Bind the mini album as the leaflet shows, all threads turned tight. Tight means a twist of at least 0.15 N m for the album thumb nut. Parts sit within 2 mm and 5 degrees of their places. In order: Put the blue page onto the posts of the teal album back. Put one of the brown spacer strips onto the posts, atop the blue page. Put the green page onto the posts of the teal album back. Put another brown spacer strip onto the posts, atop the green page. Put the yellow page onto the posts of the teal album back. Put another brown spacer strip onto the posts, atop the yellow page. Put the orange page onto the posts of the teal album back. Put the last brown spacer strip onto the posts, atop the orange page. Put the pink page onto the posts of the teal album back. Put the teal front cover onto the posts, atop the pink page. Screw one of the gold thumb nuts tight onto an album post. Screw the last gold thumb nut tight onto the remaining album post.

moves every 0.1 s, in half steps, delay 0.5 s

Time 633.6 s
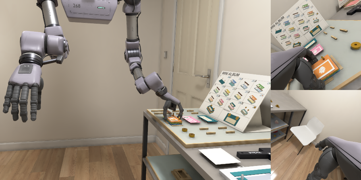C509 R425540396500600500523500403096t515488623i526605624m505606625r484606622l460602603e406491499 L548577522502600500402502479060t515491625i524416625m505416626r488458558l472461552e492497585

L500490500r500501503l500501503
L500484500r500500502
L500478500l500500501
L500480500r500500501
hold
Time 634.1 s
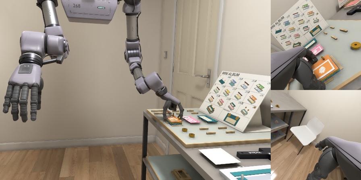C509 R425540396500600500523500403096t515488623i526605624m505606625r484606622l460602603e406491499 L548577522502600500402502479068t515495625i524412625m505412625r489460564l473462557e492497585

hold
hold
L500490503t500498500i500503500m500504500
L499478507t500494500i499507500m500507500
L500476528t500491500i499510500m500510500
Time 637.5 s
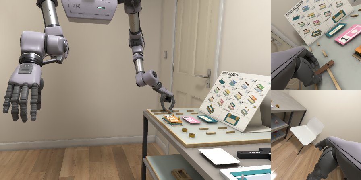C509 R425540396500600500523500403096t515488623i526605624m505606625r484606622l460602603e406491499 L548577571504600501402504479026t515474624i522433625m505432625r489460566l473462560e496475619

hold
Lt500497500i500503500m500503500
Lt500495500i500504500m500505500
Li500504500
Lt500496500i500504500m500505500
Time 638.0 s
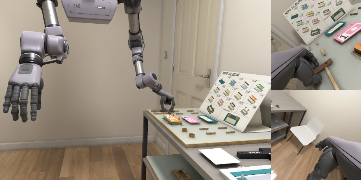C509 R425540396500600500523500403096t515488623i526605624m505606625r484606622l460602603e406491499 L548579570504600501402504479026t515474624i522433625m505432625r489460566l473462560e496476618

Lt500496500i500504500m500505500
Lt500496500i500505500m500505500
Lt500501500i500505500m500501500
Lt500497499i500501499m500501499
Lt501492498i500502499m500503499r500500497l500500498
Lt501491498i500501499m500503499
Li500503499r500500497l500500497
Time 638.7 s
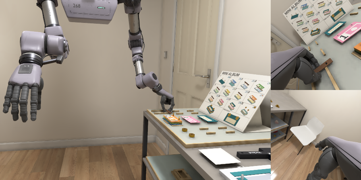C509 R425540396500600500523500403096t515488623i526605624m505606625r484606622l460602603e406491499 L548579570504600501402504479015t515468624i522438625m505439625r489460566l473462560e496476618

Lm500504498r500500497
Lr500500497l500500498
Lr500500497l500500498
hold
L500496500r500499498l500500498
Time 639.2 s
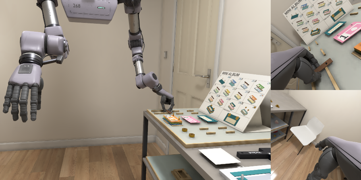C509 R425540396500600500523500403096t515488623i526605624m505606625r484606622l460602603e406491499 L548579571504600501402504479013t515467624i522439625m505440626r489460564l473462558e496476618

L500486500
L501468498
L501448496r500499498l500499499
L504444473
L508458437500502500500
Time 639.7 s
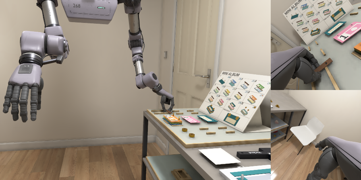C509 R425540396500600500523500403096t515488623i526605624m505606625r484606622l460602603e406491499 L548579570504600501402504479012t515467624i522440625m505441625r489460560l473462555e496476618

L510474402l500499499
L512488391500504500500
L514498392
L514500392501504498500
L513502396
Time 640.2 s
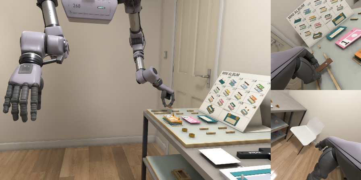C509 R425540396500600500523500403096t515488623i526605624m505606625r484606622l460602603e406491499 L548569567504600501402504479012t515467624i522440625m505441625r488458557l473461553e498473620

L511502405500502500500
L509504422500504500500
L507510441
L504514464
L501514483
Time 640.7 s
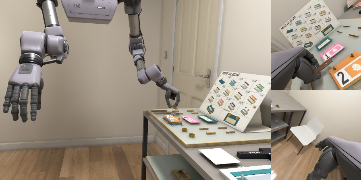C509 R425540396500600500523500403096t515488623i526605624m505606625r484606622l460602603e406491499 L551567539505600501402505482012t515467624i522440625m505441625r488458557l472461552e496489602

L501510498
hold
L500502500
hold
L500500500500502500500
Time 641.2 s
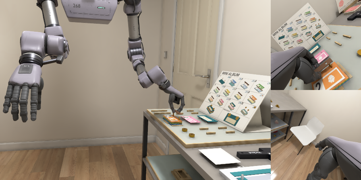C509 R425540396500600500523500403096t515488623i526605624m505606625r484606622l460602603e406491499 L553569523505600501401505483012t515467624i522440625m505441625r488458557l472461552e496495590

hold
hold
hold
L500502500
L500506500
L500506500
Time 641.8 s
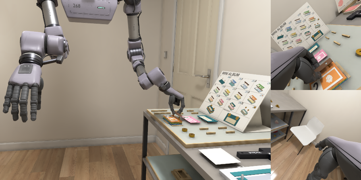C509 R425540396500600500523500403096t515488623i526605624m505606625r484606622l460602603e406491499 L553570523505600501401505484012t515467624i522440625m505441625r488458557l472461552e496495589

L501504498500502500500
L501506498
L502510501
L499512502
L500512500
L500508500
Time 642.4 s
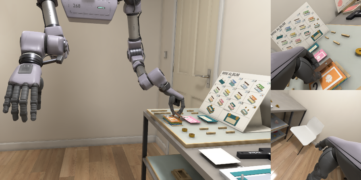C509 R425540396500600500523500403096t515488623i526605624m505606625r484606622l460602603e406491499 L553571523505600501401505485012t515467624i522440625m505441625r488458557l472461552e496495589

L500506500
hold
hold
hold
hold
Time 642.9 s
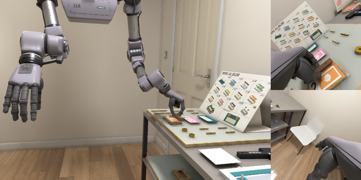C509 R425540396500600500523500403096t515488623i526605624m505606625r484606622l460602603e406491499 L553573523505600501401505485012t515467624i522440625m505441625r488458557l472461552e495496588

Lt500496499i500502500m500502500
Lt500499500i500501500m500501500
Lt500501500i500499500m500499500
hold
Lt500501500i500499500m500499500
Lt500502500i500499500m500499500
Lt500506500i500496500m500496500
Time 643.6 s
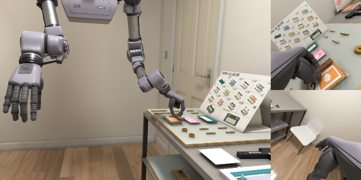C509 R425540396500600500523500403096t515488623i526605624m505606625r484606622l460602603e406491499 L553574523505600501401505485013t515467624i522439625m505440625r488458557l472461552e495496588

Lt500506500
Lt500506500
hold
Lt500503500
hold
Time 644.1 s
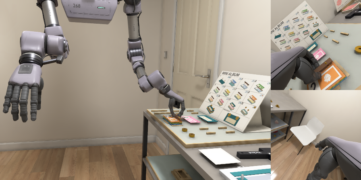C509 R425540396500600500523500403096t515488623i526605624m505606625r484606622l460602603e406491499 L553574523505600501401505485016t515469624i522437625m505438626r488458557l472461552e495496588

hold
L500492500t500503501i500498500m500497500r500501502l500501501
L502482501t500506500i501495500m500494500r500501505l500501504
L516474506500498500500t500507500i501492500m500491500r500501505l500501505
L535472508t500508500i501490500m500489500r500501506l500501505
L555480512499498502500t500509500i501489500m500489500
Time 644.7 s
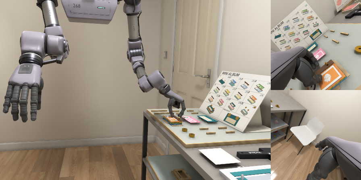C509 R425540396500600500523500403096t515488623i526605624m505606625r484606622l460602603e406491499 L553574523505600501401505485025t515475624i522434625m505435626r488458557l472461552e495496588

L565494515499496502500t500510500i501489500m500489500r500501503l500500502
L568504517500496503500t500510500i501489500m500490500l500500501
L560508515500496503500r500500501
L545514511499496502500
L529520506499494502500
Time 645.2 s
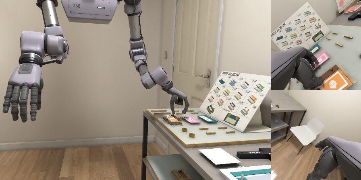C509 R425540396500600500523500403096t515488623i526605624m505606625r484606622l460602603e406491499 L559568524504600501401504484048t515485625i523423626m505422626r489460564l473462558e502493591

L513520503
L504514501500496500500
L502508501
L500504500
hold
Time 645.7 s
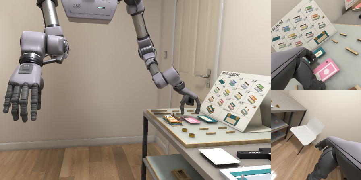C509 R425540396500600500523500403096t515488623i526605624m505606625r484606622l460602603e406491499 L572571528502600500402502481068t515494625i524412626m505412626r489460566l473462559e513491591

hold
hold
hold
hold
L500510500
L498520499
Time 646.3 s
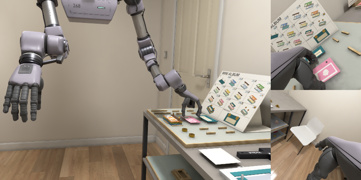C509 R425540396500600500523500403096t515488623i526605624m505606625r484606622l460602603e406491499 L573573528502600500402502478068t515495625i524412626m505412626r489460566l473462559e514492589

L498524499
L500520500
L502516501
L500512500
hold
L500502500
hold
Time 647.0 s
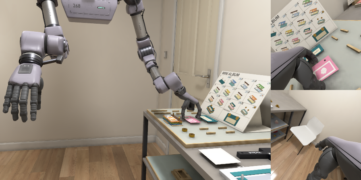C509 R425540396500600500523500403096t515488623i526605624m505606625r484606622l460602603e406491499 L573577528502600500402502478068t515495625i524412626m505412626r489460566l473462559e512493587

hold
Lt500499500i500501500m500502500
Lt500495500i500505500m500505500
Lt500492500i499508500m500509500
Lt500490500i499509500m500505500
Lt500501500i500505500m500502500
Lt500498500i500500499m500502499
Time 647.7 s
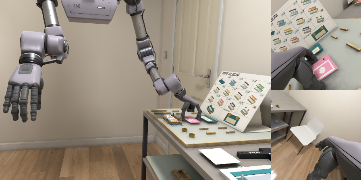C509 R425540396500600500523500403096t515488623i526605624m505606625r484606622l460602603e406491499 L573579528502600500402502478068t515495625i524412626m505413626r489460566l473462559e512494585

Lt501493500i500502500m500504499r500500498l500500498
Lt501491500i500501500r500500497
Li500503500l500500497
Lr500500497
Lm500504499r500500497l500500498
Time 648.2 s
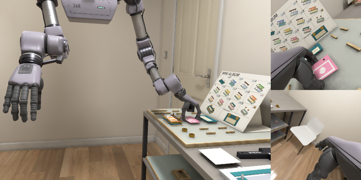C509 R425540396500600500523500403096t515488623i526605624m505606625r484606622l460602603e406491499 L573579528502600500402502478058t515491625i524419626m505418626r489460566l473462559e512494585

Ll500500498
Lr500500497l500500498
hold
L500492500r500499498l500499498
L499478502
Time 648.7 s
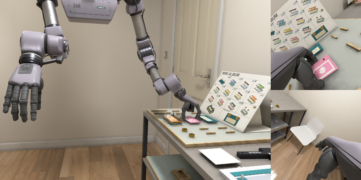C509 R425540396500600500523500403096t515488623i526605624m505606625r484606622l460602603e406491499 L573579528502600500402502478057t515490625i524418625m505419625r489460562l473462556e512494585

L496456499
L485440496r500499499l500499499
L453446488
L420468481
L404488475
L413498477
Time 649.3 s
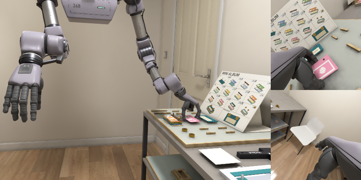C509 R425540396500600500523500403096t515488623i526605624m505606625r484606622l460602603e406491499 L573576528502600500402502478057t515490625i524418625m505419625r488459558l473461553e513492588

L430506481
L449512487
L472514493
L490514497
L500510500499500502500
